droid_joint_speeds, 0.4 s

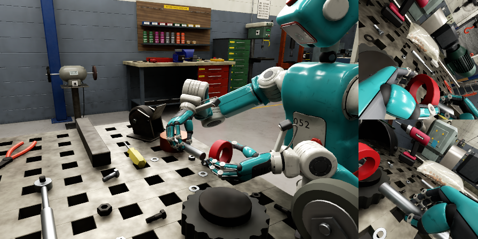R joints 53 43 -31 115 58 -69 40, 410 -85 104, 7 46 -88, 96 22 19, 12, tips 10 18 82, 17 41 83, 2 39 82, -8 38 80, -17 38 72. L joints 20 22 -21 130 27 -46 118, 387 20 125, 36 -92 14, -88 -28 40, 47, tips 10 -3 82, 13 -59 83, 2 -62 83, -7 -59 80, -19 -56 72. Torso joints 223. Camera 669 370 315, -46 -85 -27, -88 47 1

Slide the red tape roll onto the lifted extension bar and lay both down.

[0.02, -0.02, -0.01, -0.02, 0.13, 0.03, -0.16, 1.00, 0.000, 0.000, 0.000, 0.000, 0.000, 0.000, 0.000, 0.000, 0.000, 0.000, 0.000, 0.000, 0.000, 0.000, 0.000, -0.01, -0.03, 0.01, 0.01, -0.03, -0.01, 0.02, 0.49, 0.000, 0.000, 0.000, 0.000, 0.000, 0.000, 0.000, 0.000, 0.000, 0.000, 0.000, 0.000, 0.000, 0.000, 0.000, 0.000]
